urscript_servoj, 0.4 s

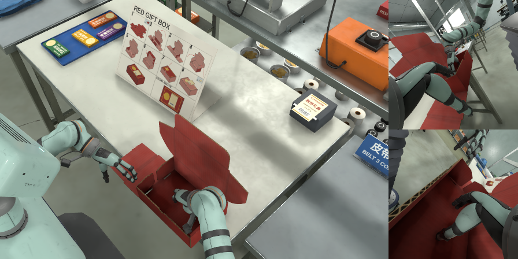R joints 42 33 -47 101 87 -76 -12, 416 -29 814, 4 1 -100, 5 100 1, 71, tips 13 -3 105, 17 81 105, 3 80 105. L joints -5 32 -2 130 101 -80 -8, 315 156 880, -1 -46 -89, -53 75 -38, 81, tips 13 11 103, 18 -89 104, 3 -90 105. Torso joints 255. Base. Camera 87 -444 1870, 42 46 -78, 73 -68 -1
servoj([0.7246, 0.5737, -0.8202, 1.7550, 1.5243, -1.3196, -0.2168]) # right
rq_move(31) # right
set_thumb([0.013, -0.003, 0.105]) # right
set_index([0.017, 0.081, 0.105]) # right
set_middle([0.003, 0.080, 0.105]) # right
servoj([-0.0937, 0.5643, -0.0365, 2.2676, 1.7621, -1.3977, -0.1467]) # left
rq_move(0) # left
set_thumb([0.013, 0.011, 0.103]) # left
set_index([0.018, -0.089, 0.104]) # left
set_middle([0.003, -0.090, 0.105]) # left
set_torso([0.255])
set_base([0.000, 0.000, 0.0000])

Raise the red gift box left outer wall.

servoj([0.7097, 0.5691, -0.8194, 1.7353, 1.5217, -1.3055, -0.2482]) # right
rq_move(77) # right
set_thumb([0.013, 0.008, 0.105]) # right
set_index([0.017, 0.080, 0.105]) # right
set_middle([0.004, 0.072, 0.106]) # right
servoj([-0.3109, 0.4038, 0.0523, 2.2081, 1.8552, -1.2587, -0.3732]) # left
set_thumb([0.013, 0.010, 0.103]) # left
set_base([0.000, 0.000, -0.0001])
